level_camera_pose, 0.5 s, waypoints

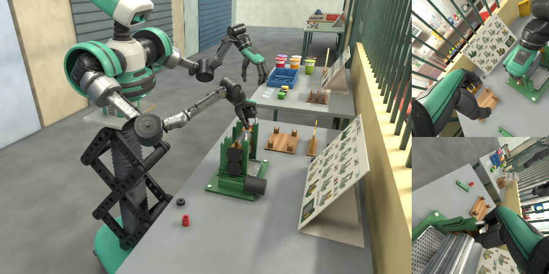R 167 519 1155, 31 95 -11, 33 0 94, 1, tips 16 35 124, 17 58 125, 7 45 63, -10 43 56, -22 42 51. L 197 371 1292, 0 100 -1, -76 0 65, 62, tips 15 -8 124, 21 -85 126, 4 -86 125, -13 -86 121, -27 -88 109. Base. Camera 706, 0 44 90, 100 1 0
R542630539531595489533500594001t500500500i500500500m500500500r500500500l500500500 L549593573500600499424500565062t500500500i500500500m500500500r500500500l500500500 B500500500

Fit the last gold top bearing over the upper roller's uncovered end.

R542630539530595490533499594003t500499500i500501500 Ll500501500
